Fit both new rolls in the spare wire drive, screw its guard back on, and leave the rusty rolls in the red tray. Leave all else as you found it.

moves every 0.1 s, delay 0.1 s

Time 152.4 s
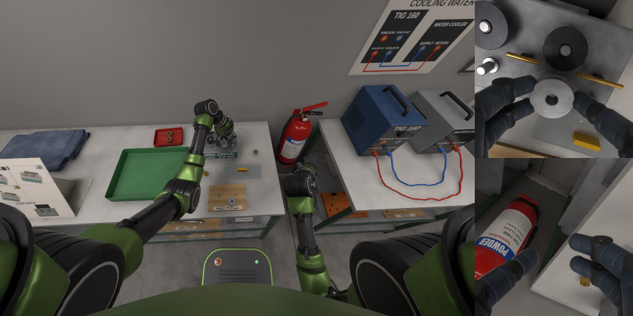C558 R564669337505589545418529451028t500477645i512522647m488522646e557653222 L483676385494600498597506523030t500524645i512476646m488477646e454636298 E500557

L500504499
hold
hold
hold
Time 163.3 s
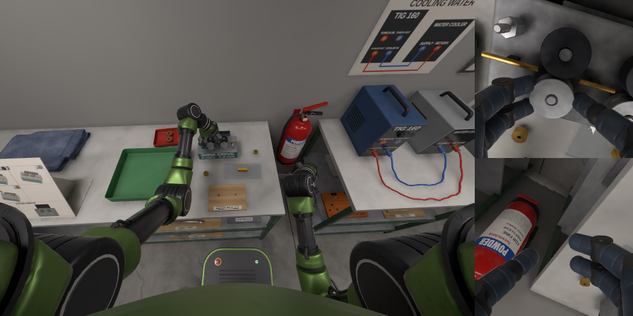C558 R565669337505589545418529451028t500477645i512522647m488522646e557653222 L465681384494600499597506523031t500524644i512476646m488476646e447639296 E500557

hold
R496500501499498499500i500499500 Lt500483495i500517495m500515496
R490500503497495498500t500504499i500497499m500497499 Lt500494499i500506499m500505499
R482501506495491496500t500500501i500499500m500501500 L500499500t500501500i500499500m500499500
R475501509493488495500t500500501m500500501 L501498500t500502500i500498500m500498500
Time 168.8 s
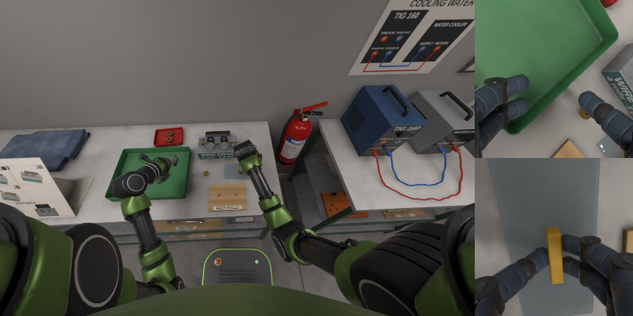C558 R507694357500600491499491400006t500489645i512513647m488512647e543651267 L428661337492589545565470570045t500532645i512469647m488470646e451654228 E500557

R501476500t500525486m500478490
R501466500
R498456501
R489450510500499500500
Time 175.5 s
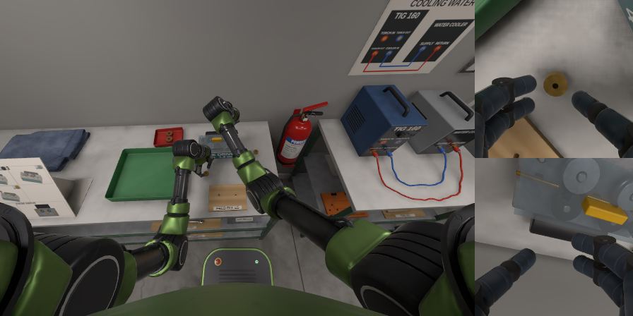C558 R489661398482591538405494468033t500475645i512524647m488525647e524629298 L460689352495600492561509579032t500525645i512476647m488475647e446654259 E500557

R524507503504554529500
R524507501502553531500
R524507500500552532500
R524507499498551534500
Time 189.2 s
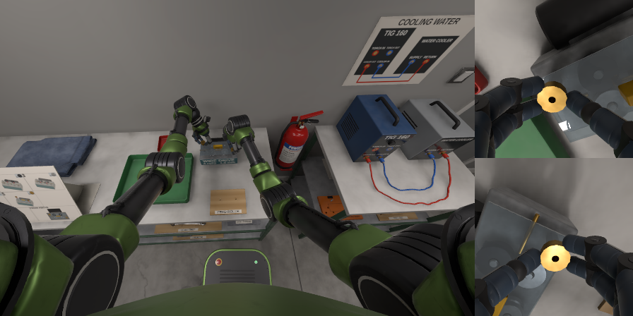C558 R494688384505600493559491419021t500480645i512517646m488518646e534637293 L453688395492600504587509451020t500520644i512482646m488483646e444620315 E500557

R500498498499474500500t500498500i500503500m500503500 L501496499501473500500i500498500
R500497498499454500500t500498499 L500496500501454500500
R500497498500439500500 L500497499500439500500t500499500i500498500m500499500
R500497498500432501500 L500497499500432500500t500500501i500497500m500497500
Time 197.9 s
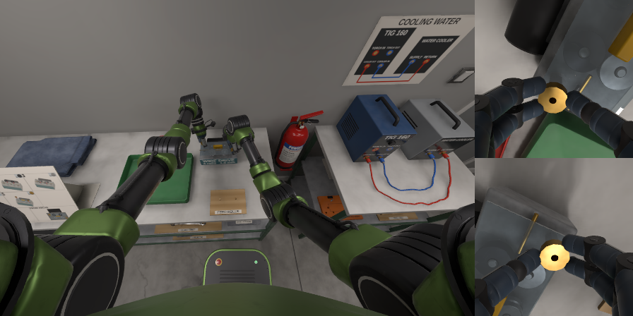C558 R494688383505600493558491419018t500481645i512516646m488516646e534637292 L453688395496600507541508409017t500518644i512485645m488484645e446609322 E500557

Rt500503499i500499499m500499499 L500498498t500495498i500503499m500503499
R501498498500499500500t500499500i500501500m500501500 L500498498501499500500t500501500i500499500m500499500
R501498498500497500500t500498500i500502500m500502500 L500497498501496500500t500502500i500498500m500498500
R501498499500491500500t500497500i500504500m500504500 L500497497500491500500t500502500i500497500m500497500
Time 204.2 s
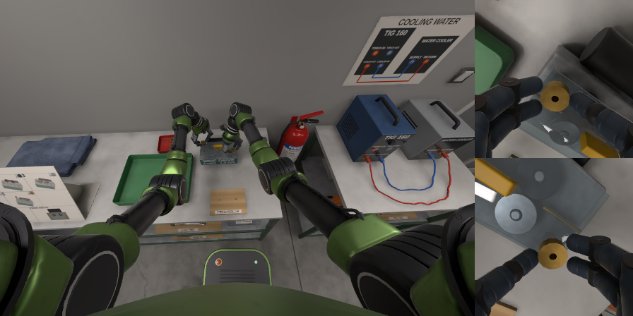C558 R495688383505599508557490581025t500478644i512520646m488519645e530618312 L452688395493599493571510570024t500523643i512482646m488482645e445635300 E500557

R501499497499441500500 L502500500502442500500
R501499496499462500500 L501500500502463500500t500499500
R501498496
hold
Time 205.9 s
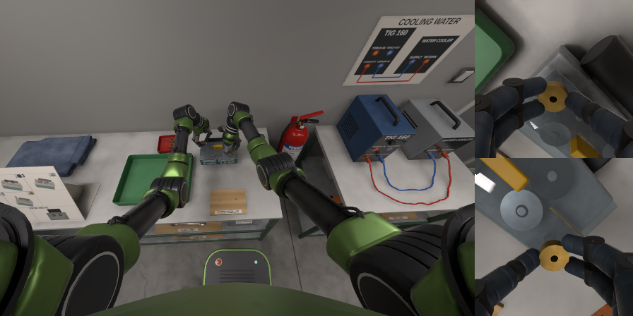C558 R494688383508600506576490565018t500480645i512515646m488516646e531621309 L453688395491599495586510550016t500518643i512485645m488485645e444633302 E500557

R501498499500573501500 L501499497500573498500t500481492i500515494
R501498499501573501500 L501498497500573498500m500513495
R501498499501572501500 L501498497500573499500
R501499499501572501500t500509497i500495498m500494498 L500498497499573499500t500482493i500514495
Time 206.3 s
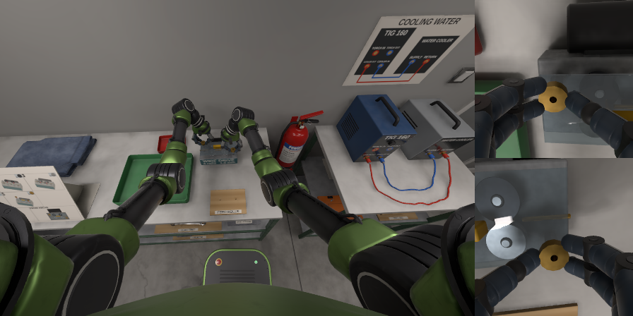C558 R494688383510599498599490489018t500480645i512515646m488516646e535632300 L453688395491600503595510472016t500518643i512485645m488485645e443624311 E500557

R501499499501572501500t500508497m500495498 L500498497499573499500
R501499499502569501500 L500498497499569499500m500512495
R501498500502550500500t500509497 L500498496499550499500t500483493i500513495
R500498500502528500500t500511496i500495498m500495498 L501498497499529500500
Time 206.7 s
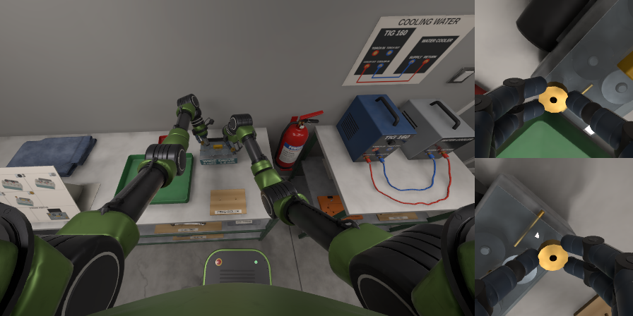C558 R494688383506600493565491425018t500479645i512515646m488515646e534637293 L453688395496600508551509414016t500519644i512485646m488485645e445612321 E500557

R500498499t500513496i500494498m500494498 L501498497
Ri500493497m500492497 Lt500484494i500512495m500511496
Rt500513496i500491497m500490497
Rt500512496m500491497
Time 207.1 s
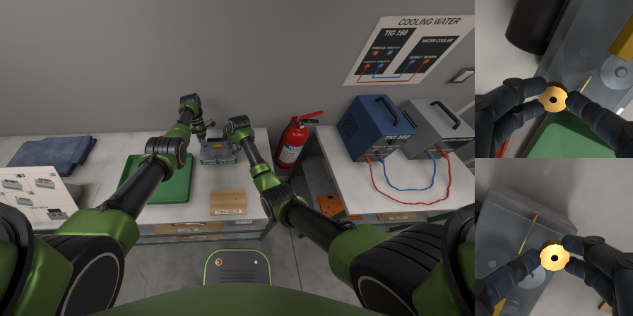C558 R494688383505600493558491419018t500481645i512515646m488516646e534637292 L453688395496600508541508409017t500519644i512485646m488485645e446609322 E500557

Rt500506498i500496499m500495499 L501498497500500500500t500492497i500506498m500506498
Rt500500499i500501500m500501500 L501498497500499500500t500501500i500501500m500501500
R501498499500498500500t500499500i500502500m500502500 L501498497500498500500t500502500i500499500m500499500
R501498499500496500500t500498500i500503500m500503500 L501498497500495500500t500502500i500497500m500497500
R501498498500483500500t500497500i500503500m500503500 L501498497500483500500t500502500
R501498498500464500500m500503500 L501497498500463500500
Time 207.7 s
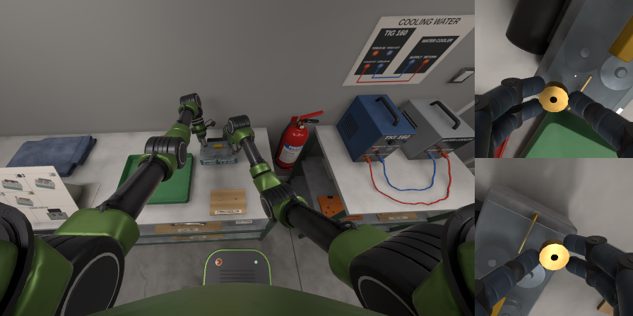C558 R494688383505600493560491420023t500478645i512518646m488518646e534637293 L453688395496600507544508411022t500522644i512483646m488482646e446610322 E500557

R501498498500446500500i500503500m500503500 L501497498500446500500t500499500
R500498498500435500500i500504500m500503500 L501498498500435500500i500498500m500498500
R499498499500431501500i500503500 L501498498500431500500t500499500i500497500
R499498499499429501500t500501500 L501498498500430500500m500498500
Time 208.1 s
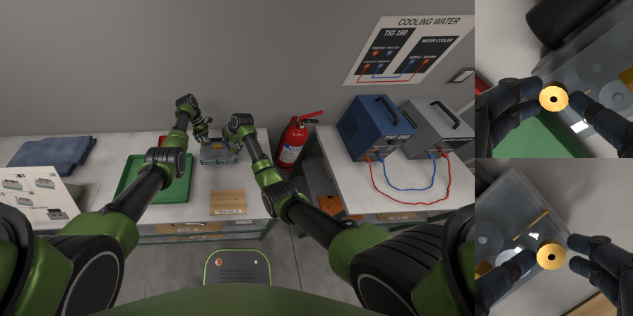C558 R495688383510599497594490467029t500476645i512522646m488522646e535634298 L453688395492600504586509450024t500522644i512481646m488480646e443621314 E500557

R500498499499429501500 L501498498500429499500
R500498498499429501500 L501499498501429499500
R501499498499430501500t500499501 L501499498501429499500
R500499498499430501500m500501500 L501500499501430500500
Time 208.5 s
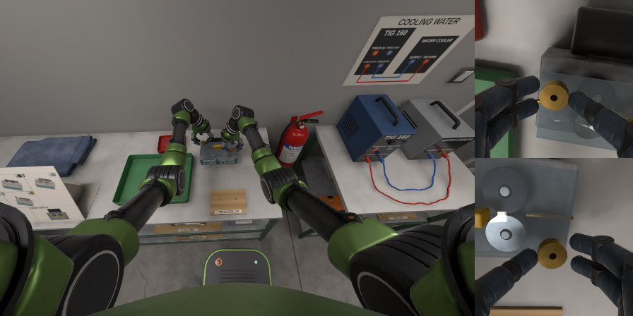C558 R495688383509599504589490544029t500477645i512523647m488523646e533624307 L453687395491600497596510527026t500522644i512479646m488479646e443632304 E500557

R500499498499430501500 L501500499501430500500
R500499497499429501500i500501500 L500501499501430500500
R501499496499441501500 L501500500501442500500
R501498495499462500500 L501500500502463500500
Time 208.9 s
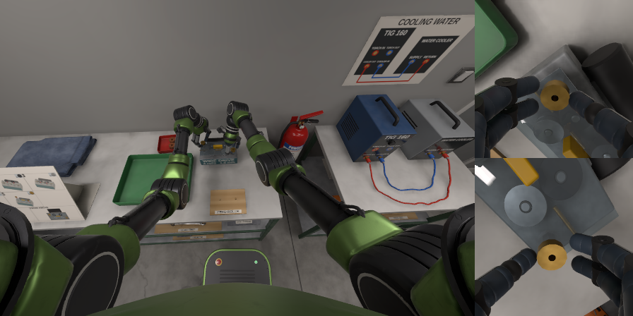C558 R494688384503600509531490595031t500475646i512523647m488523646e527610316 L453688395496599491548510587026t500522644i512479646m488479646e446637297 E500557

hold
Lt500499500
hold
R501498498500500500500
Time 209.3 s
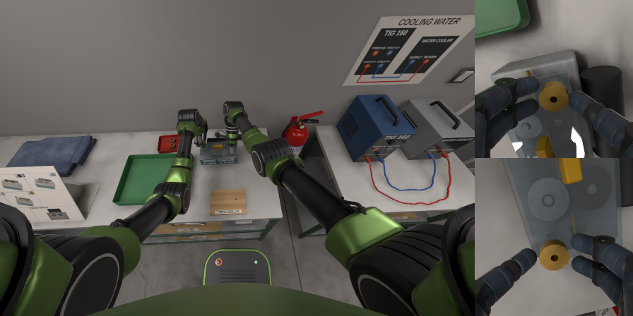C558 R495688383501600509508491599031t500475646i512524647m488523646e526607317 L453688395498600492527509596026t500522644i512479646m488479646e447638296 E500557

hold
hold
Lt500499500
Rt500505500i500496500m500496500 Lt500503501i500503501m500502501
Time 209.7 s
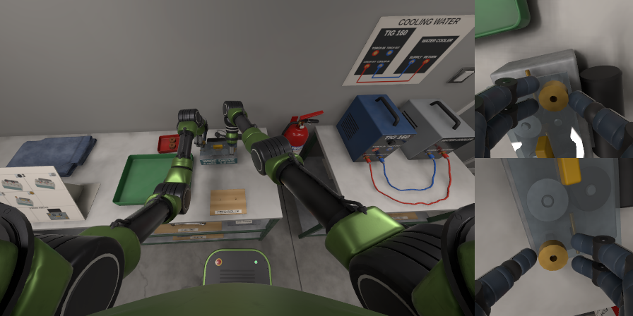C558 R494688383501600508508491599031t500475646i512524647m488523646e525606318 L453688395498600492527509596026t500522644i512479646m488479646e447638296 E500557

R502499496i500495500 Lm500503501
Rt500505500i500495500m500495500 L500498499499500500500t500501501i500499501m500499501
R502499496t500504499i500498500m500499500 Lt500490498i500505498m500505498
R501499497501504500500t500510496i500494498m500494498 L500498499500503500500t500497500i500502500m500502500
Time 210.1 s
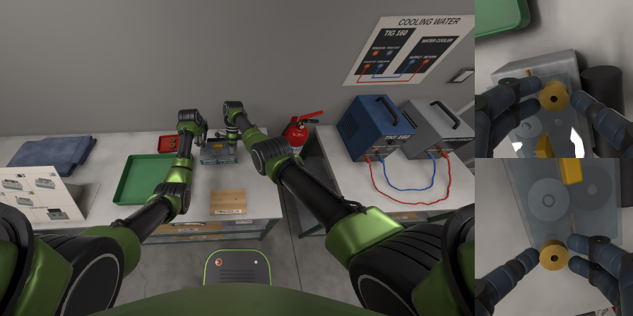C558 R495688383501600508508492599023t500480646i512519647m488519646e525607318 L453688395498600491527509596026t500523645i512480647m488480647e447637297 E500557

R501499498501523500500t500511495i500493497m500493497 L501499498500522500500t500498499i500503499m500503499
R501499498501545500500 L501499497500544500500t500488495i500510497m500509497
R501498498500561501500t500512495i500492497m500493497 L502499498500561500500t500479491i500516494m500516494
R501498499500569501500t500516493i500490496m500490496 L502499498500569499500
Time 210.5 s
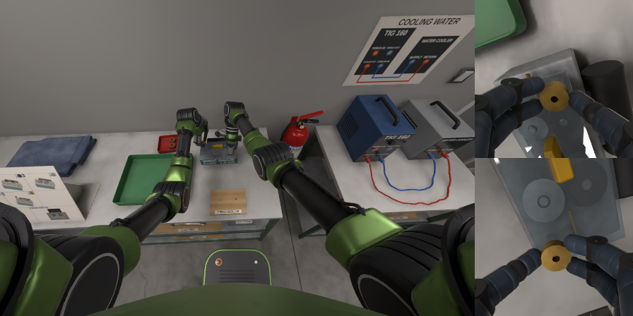C558 R494689383504600509536490593018t500482644i512517645m488517645e529615313 L453688395495600492552510585018t500520644i512485645m488485645e445636298 E500557

R501498499500572501500t500518492i500488495m500489496 L502499498500572499500t500479491i500514495
R501498499500573501500t500519492m500488496 L501499497500573498500t500480492i500513495
R502498499500573501500i500487496 L501499497500573498500
R502498499500573501500t500519491i500487495 L501499497500573498500t500481493m500512496
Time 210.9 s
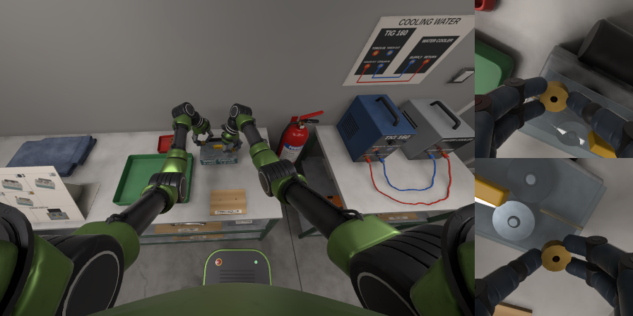C558 R494689383509600504591490539017t500482644i512517645m488516645e534627304 L453688395490600498597510521017t500519644i512486645m488486645e443629306 E500557

R502498499501573501500 L501499497499572499500
R502498498501573501500t500519492i500488495 L500499497499572499500
R502498498501573501500 L500498497499572499500t500483493i500512495
R502498498501569501500 L500498496499569499500i500511496m500511496
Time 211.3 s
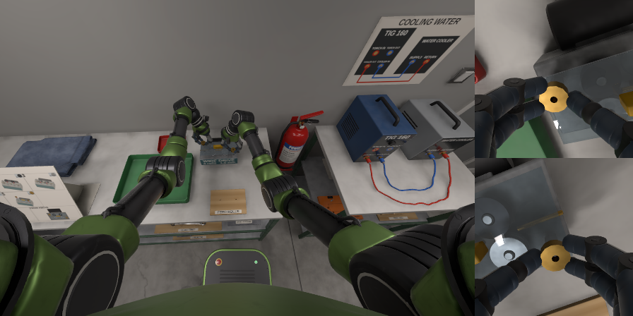C558 R494689383509600496591490460017t500482644i512516645m488516645e535635296 L453688395492600505583509444017t500520644i512486645m488485645e444617317 E500557

R502498498501551501500t500519492i500489496m500491496 L500498496499550500500t500483494
L501498496499529500500i500510496
hold
hold
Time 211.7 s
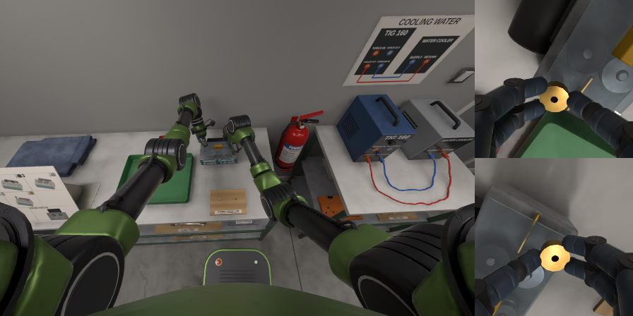C558 R494689383505600493559491420017t500482644i512516645m488516645e534637292 L453688395497600507543508410017t500520644i512486645m488485645e446609322 E500557

Rt500518493i500490497m500491497
hold
Rt500509497i500495498m500496499 Lt500492497i500505498m500505498
Rt500500499i500500499m500499500 L501498497500499500500t500501500i500501500m500501500
R501498497500498500500t500499500i500501500m500501500 L501498497500497500500t500502500i500499500m500499500
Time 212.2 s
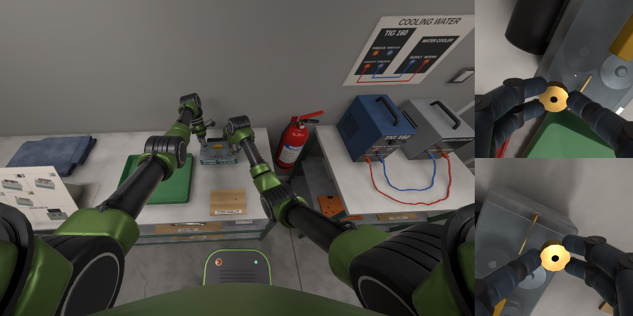C558 R494689383505600493557492419018t500481644i512516646m488516645e534637292 L453688395497600507541508409018t500520644i512485645m488485645e446608322 E500557

R501498498500496500500t500498500i500503500m500503500 L501498497500495500500t500502500i500497500m500498500
R501498498500483500500 L501498497500483500500t500502500m500497500
R501497498500463500500 L501497497501464501500i500498500
R501498498500445500500 L501497497500446501500t500501500
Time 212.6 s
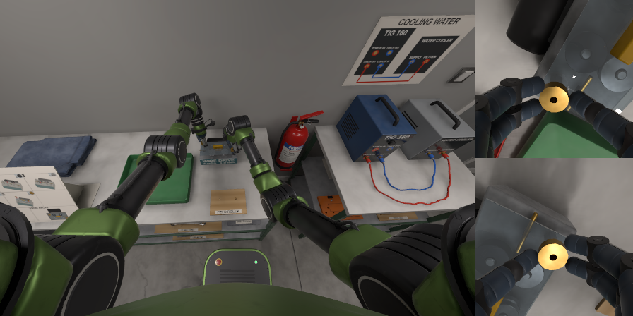C558 R494688383506600493565491425024t500477645i512519646m488518645e535637293 L453688395496600507551508414024t500523644i512482645m488482646e445611321 E500557

R500498498500435500500t500501499 L501497497500435500500t500499500i500497500m500497500
R500498498500431501500 L501498498500431500500t500500501i500496501
R500498498500430501500t500502499 L501498498500430499500i500496501m500496501
R500498499500430501500 L501499498500429499500t500501501i500497501
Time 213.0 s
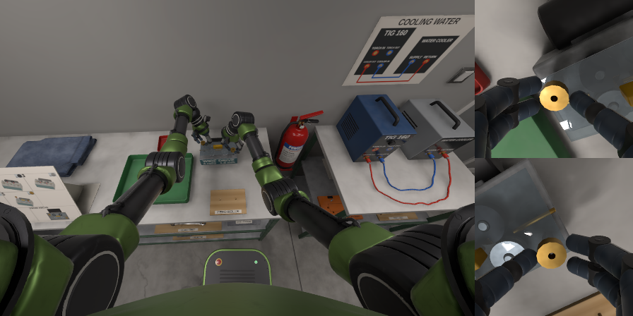C558 R495688383510600499599490486025t500477644i512519646m488519645e535632300 L453688395491600502594510468027t500523645i512479646m488479646e443624311 E500557

R500498499500429501500 L501499498501429500500
R501499499500429501500 L501499499501429500500t500501500
R501499498499429501500 L502499499501430500500i500499500
R501499497499430500500 L501500499501430500500
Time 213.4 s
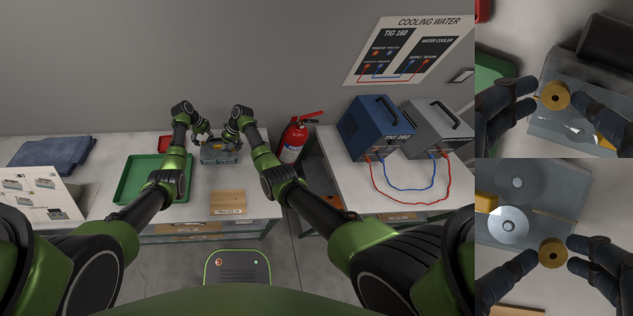C558 R495688383508599507579490561024t500478644i512519646m488519645e532622309 L453688395491599495588510546030t500524646i512477647m488477647e444633302 E500557

R501499497499430500500 L501500499501430500500
R500499497499442500500 L501500500501442500500
R501498496499463500500t500501500 L502499500502463500500
R501498496499482500500
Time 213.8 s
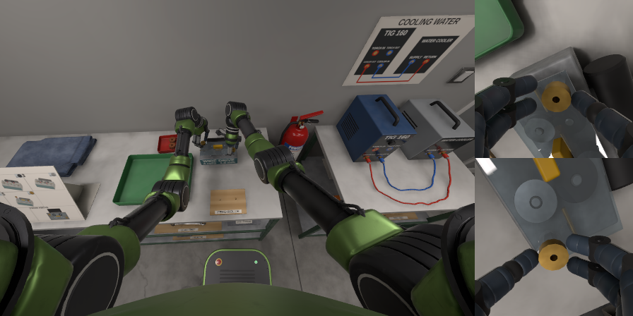C558 R495689383502600509518490598024t500478644i512519646m488519645e526610316 L453688395497600491535510593031t500525645i512477647m488477647e446637297 E500557

Ri500501500m500501500 L502499499501494500500
Rt500498501i500503501m500503501
Rm500503501
Rt500497501i500503501m500503501
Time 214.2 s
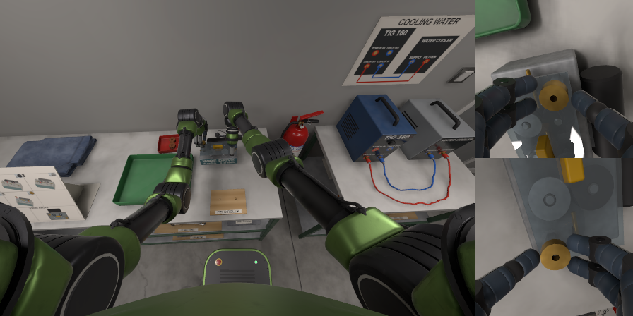C558 R495689383501600509508491599027t500477645i512521646m488521646e526608317 L453688395498600491526509596031t500525645i512477647m488477647e447638296 E500557

hold
Rm500502500
R502498497
Rm500501500
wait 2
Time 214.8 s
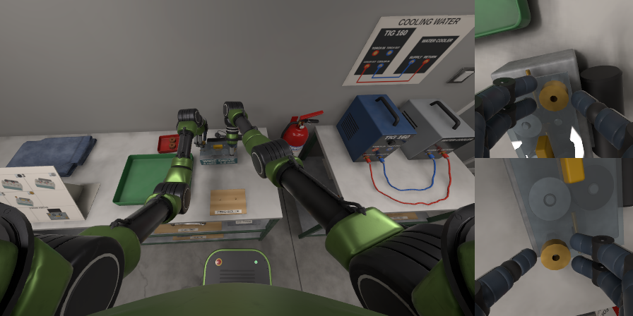C558 R495688383501600509508491599031t500476645i512523647m488523646e526609317 L453688395498600491526509596031t500525645i512477647m488477647e447638296 E500557

hold
Rt500504500i500495500m500496500 Lt500495500i500505500m500505500
L500500499
Rt500504500i500495500m500496500 Lt500495500i500505500m500505500
R501498498500504500500t500503499i500497499 L500500499500504501500t500493497i500505498m500506498
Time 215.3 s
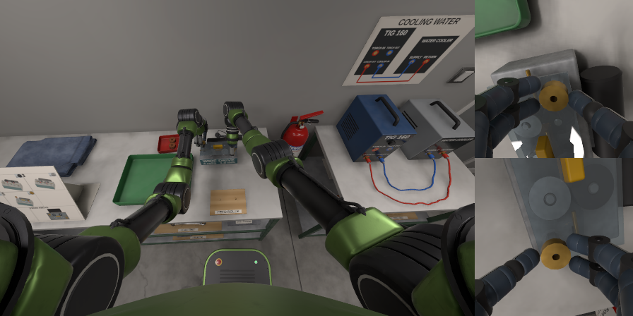C558 R495688383501600509508491599023t500479645i512519647m488520646e526609316 L453688395498600491526509596022t500521646i512481647m488481647e447638296 E500557

R500499498500523500500t500512496i500490497m500491497 L501499498500523501500t500485494i500511496m500511496
R500499498500544500500t500514495i500488496m500490497 L501499497500544500500t500484493i500511495m500511495
R500499498500561500500t500507498i500494498m500496499 L501499497500561500500t500488495i500507497m500508497
R500498498500569501500t500508497i500494498m500496499 L501499497500569499500t500487495i500507497
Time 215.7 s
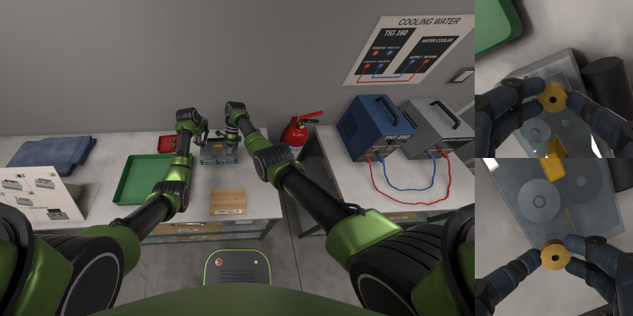C558 R494689383505600508545491589018t500481644i512517646m488516646e529615313 L453688395494600492560510580017t500519644i512484645m488485645e445636298 E500557

R500498499500572501500t500509497i500493498 L501498497500572499500t500485494i500508497m500509497
R501498499500572501500t500511496i500492497m500494498 L501498497500573499500t500482493i500510497m500510496
R501498499501572501500t500512496 L501498497499573499500m500511496
R501498499501573501500t500513495i500491496m500493497 L500498497499573499500i500511496
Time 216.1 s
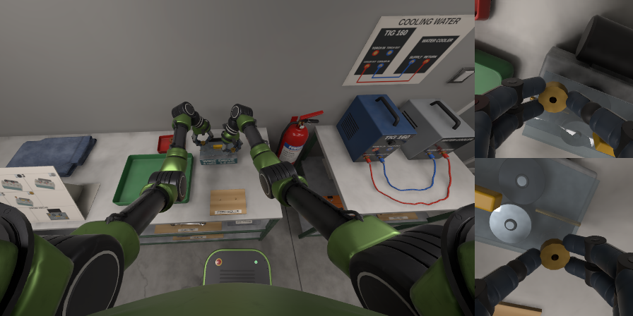C558 R494689383509600502595491530018t500481644i512516646m488516646e534627304 L453688395490599499599510512017t500519644i512484645m488485645e443629306 E500557

R502499499501573501500 L500498497499573499500t500483493
R502499500501573501500i500491497m500494498 L499498497499573499500t500484493i500510496m500510496
R502499499501573500500 L499498497499573499500
R502499499501569500500t500515494i500491497 L499498496499569499500
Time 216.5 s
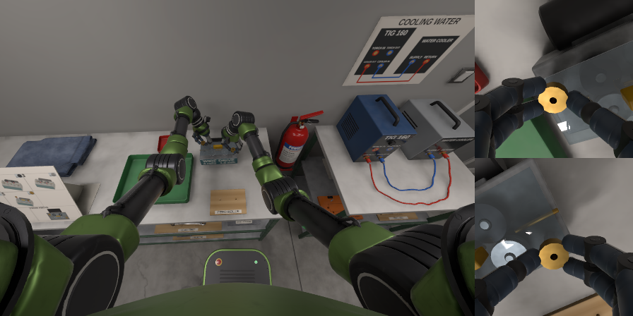C558 R494689383508600495587491451018t500480645i512516646m488515645e535635295 L453689395492600506576510436017t500519644i512485645m488485645e444617317 E500557

R502499500501550500500 L500498496498550499500t500482493
Rt500515494i500492497 Lt500480492i500511496m500512496
R502498499501511500500 L500497497499511500500t500479491i500512495m500513495
hold
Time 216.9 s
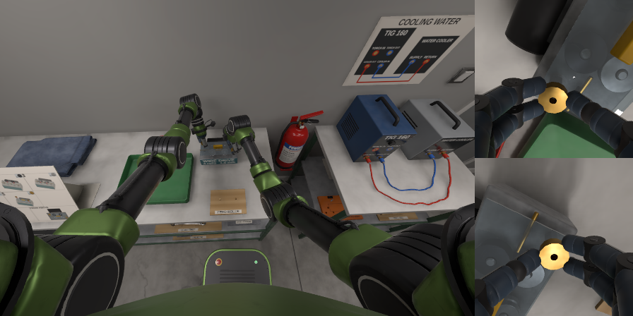C558 R494689383504600492558491419017t500481644i512516646m488515645e534637292 L453689395497600507543508410017t500518644i512485645m488485645e446608323 E500557

R502498498 Lt500481491m500513495
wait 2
Rt500508497i500495498m500497499 Lt500490497i500506498m500506498
R502498498500498499500t500501500i500499500m500500501 L500498497501499501500t500500501i500501500m500501500
R502498498500496499500t500499500i500501500m500502500 L500497497501497501500t500501500i500499500m500499500
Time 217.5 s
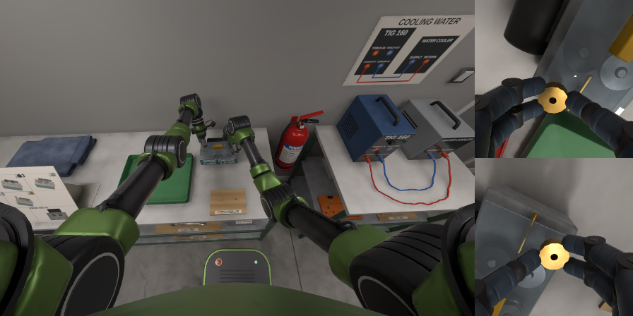C558 R494689383504600493557492418018t500480644i512516646m488515645e534637292 L453688395497600507542508409017t500519644i512484645m488484645e446608322 E500557

R502498498501491499500t500498500i500503500m500503500 L501497497500491500500t500502500i500497500m500497500
R502498498500474500500t500498500i500503500m500503500 L501497498500473500500t500501499
R501498498500454500500 L501497498500454500500
R500498499500439500500t500500499 L501497498501439500500
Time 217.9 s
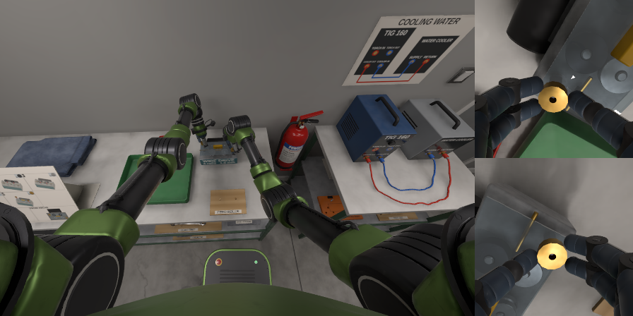C558 R495688383506600493570491429025t500476645i512519646m488518646e535637293 L453688395495600507556509418023t500522644i512482645m488482646e445613320 E500557

R500498498500432500500i500501500m500501500 L501498498501433500500
R500498499501430501500 L501498498500430500500
R500498499500429501500 L501499498500430499500
R500498499500429501500 L501499499500429499500
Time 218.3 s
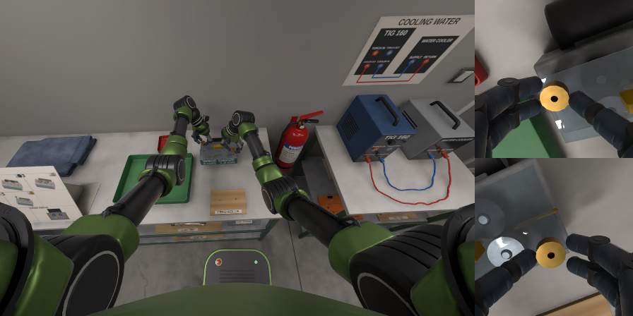C558 R495688383510599500599490496026t500476644i512520646m488519646e535631301 L453688395490600501597510478024t500522644i512481645m488481645e443625310 E500557

R500498499499429501500 L501499499501429499500
R500499498499430501500t500501501i500503500m500503500 L501499499501429500500
R500499498499430501500 L501500499501430500500
R501499497499430501500t500500501 L501500499501430500500
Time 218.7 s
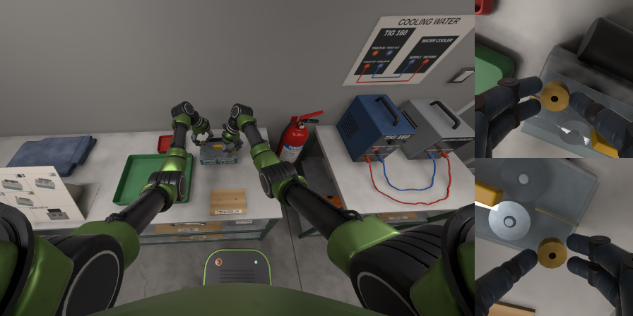C558 R495688383507600507572490568027t500477644i512521646m488520646e531620310 L453688395492599494583510554024t500522644i512481645m488481645e444634301 E500557

R501499497499433500500 L501500499501434500500
R501499496499451500500 L501500499502452500500
Rm500501500 L501499499502473500500
R501498496t500499500i500501500m500501501
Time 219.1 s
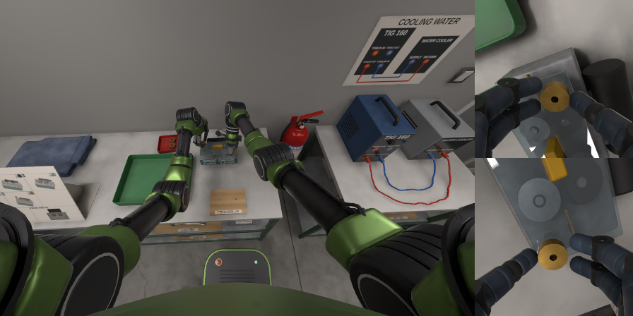C558 R495689383501600509513491599028t500477645i512523646m488522646e526609317 L453688395497600491531509594024t500522644i512481645m488481645e446637296 E500557

Rm500501501 L501499499
L501499499t500499500
hold
R501498497500500500500t500504500i500496500m500495500 Lt500500501i500499501
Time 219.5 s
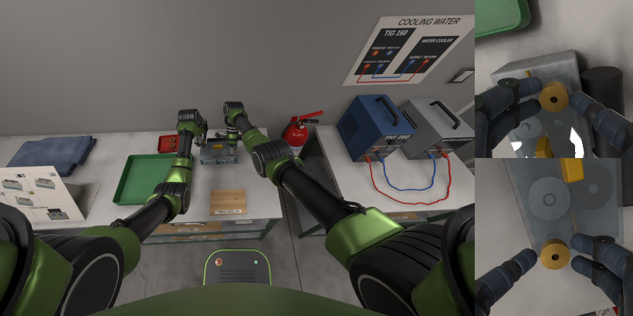C558 R495689383501600509509491599030t500476645i512523646m488523647e526608317 L453688395498600491526509596024t500522644i512481645m488481645e447638296 E500557

R500498498 Lt500490497i500507498m500508498
Rt500504500i500496500 Lt500478491i500517494m500517494
Rm500497499 Lt500470484i500523490m500523490
R501498498501512500500t500511496i500492498m500491497 L501499498500512500500t500472485
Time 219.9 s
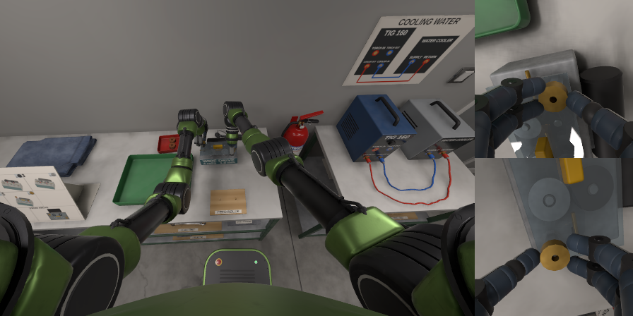C558 R494689383501600508508492599023t500479645i512519646m488518647e525607317 L453688395498600491526509596016t500518643i512485645m488485645e447638296 E500557

R501498498501534500500t500519492i500486495m500486495 L501498498499534500500t500472486i500521491m500522490
R501498498501554500500t500520492i500487495m500486495 L502498497499554500500t500473487m500522491
R501498498500566500500i500489496 L502498497500567500500t500474487i500519492m500521491
R501498498500571501500t500517494i500491497 L502498497500571499500
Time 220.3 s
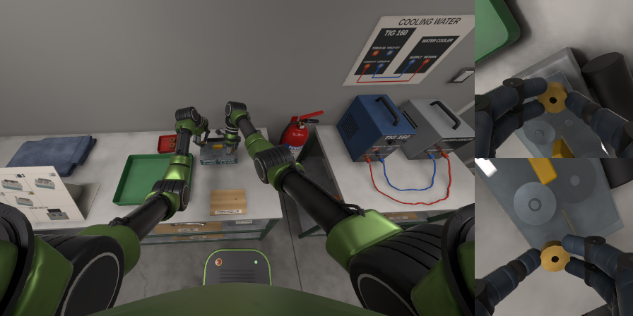C558 R494689383506600508553490584017t500481644i512515645m488516646e529617312 L453688395493599492567510573016t500518643i512486645m488485645e445635299 E500557

R501498499500573501500t500516494m500488496 L501499497500573499500t500475489i500518493m500519492
R501498499500573501500t500515494i500492497m500489496 L501499497500573498500t500476489i500517493
R501498499500573501500t500514495m500490496 L501499497500573498500i500516493m500518492
R501498499501573501500t500513495i500493497 L500499497499573498500t500477490
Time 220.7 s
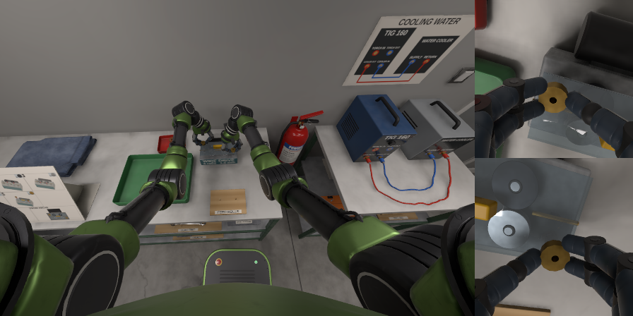C558 R494689383510599501597490520017t500481644i512516645m488516646e534628303 L453688395490599500599510502016t500519643i512486645m488485645e443628308 E500557

R501498498501573501500i500493498m500491497 L500498497499573499500t500478491i500515494m500517493
R502499498501573501500t500513496 L500498496499573499500
R502499499501573501500 L500499497499573499500
R501499499502561501500 L500498496498561499500
